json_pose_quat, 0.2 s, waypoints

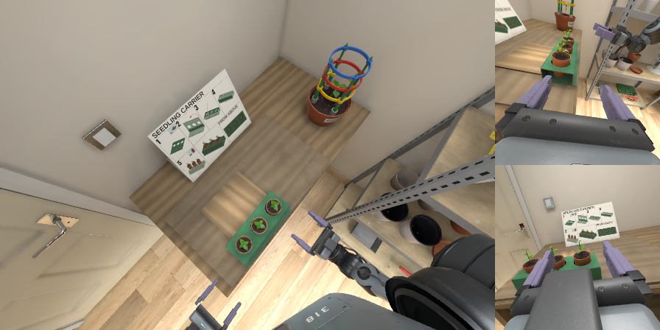R 187 -240 163, 92 38 13, 38 -92 0, 94. L 117 103 122, 36 -89 -28, -93 -38 1, 94. Base. Head -28 69. Camera 210 -26 959, 32 -17 -93, -46 -89 0
{"right": {"position": [0.187, -0.240, 0.163], "rotation": [0.146, -0.647, -0.129, -0.737], "gripper": 0.094}, "left": {"position": [0.117, 0.103, 0.122], "rotation": [0.338, 0.667, -0.444, 0.495], "gripper": 0.094}, "base": [0.000, 0.000, 0.000], "head": [-0.482, 1.198]}

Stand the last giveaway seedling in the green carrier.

{"right": {"position": [0.185, -0.240, 0.165], "rotation": [0.145, -0.645, -0.129, -0.739]}, "left": {"position": [0.117, 0.104, 0.122]}}
